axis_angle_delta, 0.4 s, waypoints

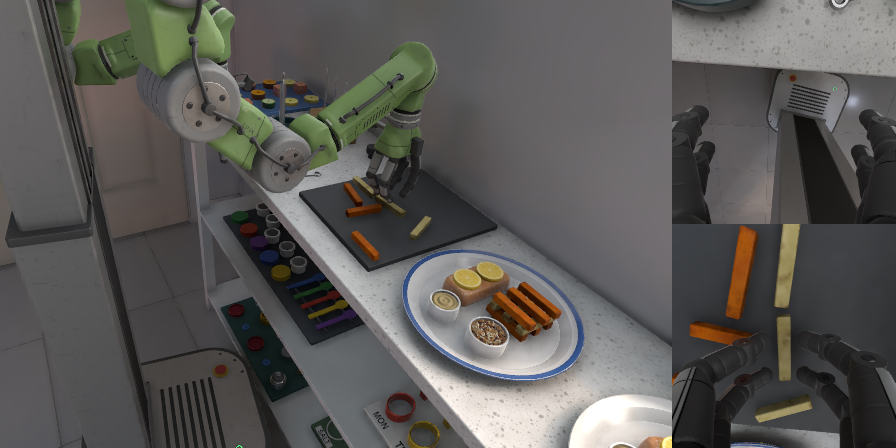R 490 -73 56, 0 0 -100, 95 31 0, 22, tips 18 -19 147, 18 19 146, -18 19 146, -18 -19 146. L 184 189 70, 0 0 -100, 22 -98 0, 126, tips 18 74 147, 18 -74 147, -18 -74 147, -18 74 147. Base. Camera 30 -806 565, 35 74 -58, 93 -37 9

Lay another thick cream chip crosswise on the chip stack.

right position: 0.0 0.0 -2.1; rotation: -0.05 0.15 -0.99 0.5; gripper: 2.2; index: 0.0 0.0 0.0; middle: 0.0 0.0 0.0; ring: 0.0 0.0 0.0
left position: 0.0 0.0 0.0
